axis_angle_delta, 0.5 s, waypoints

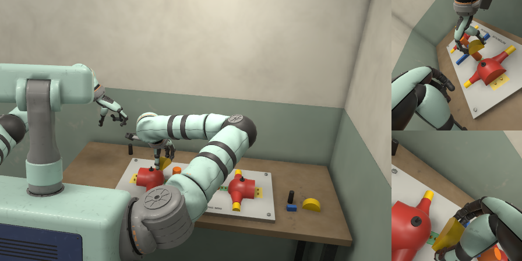R 553 -126 108, 0 0 -100, 94 -34 0, 51, tips 13 5 105, 18 69 106, 3 69 105. L 624 71 188, 0 0 -100, -15 99 0, 48, tips 0 8 102, 13 -68 93, 5 -37 62. Base. Camera -466 -357 760, 89 11 -45, 14 -99 4

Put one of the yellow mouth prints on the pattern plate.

right position: 1.9 10.3 -2.5; rotation: 0.00 -0.02 1.00 18.2; gripper: 3.6; thumb: 0.1 1.7 -0.1; index: 0.0 -1.1 -0.1; middle: 0.0 -0.7 -0.1
left position: 0.0 0.0 0.0; rotation: -0.45 0.89 0.09 0.6; gripper: 4.8; thumb: 0.0 0.0 -0.1; index: 0.0 0.1 0.0; middle: 0.0 0.0 0.0
base: 0.0 0.0 0.0
